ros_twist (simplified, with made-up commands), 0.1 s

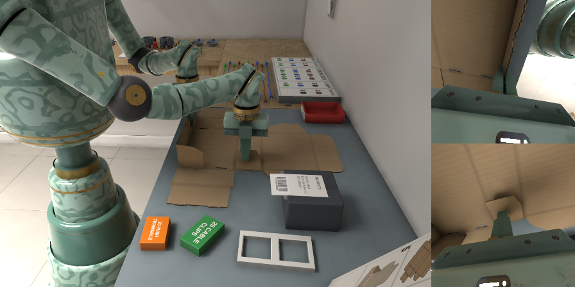R 502 -20 28, 1 0 -100, 100 -4 1, 0. L 325 138 47, 0 0 -100, -100 3 0, 3. Base. Camera 506 -801 518, -9 86 -50, 100 10 -2

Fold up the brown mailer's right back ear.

right_twist: {linear: {x: 0.008, y: -0.104, z: 0.090}, angular: {x: -0.01, y: 0.00, z: 0.05}}
right_gripper: {position: 0.000}
left_twist: {linear: {x: 0.000, y: 0.000, z: 0.000}, angular: {x: 0.00, y: 0.00, z: 0.00}}
left_gripper: {position: 0.000}
cmd_vel: {linear: {x: 0.000, y: 0.000}, angular: {z: 0.00}}
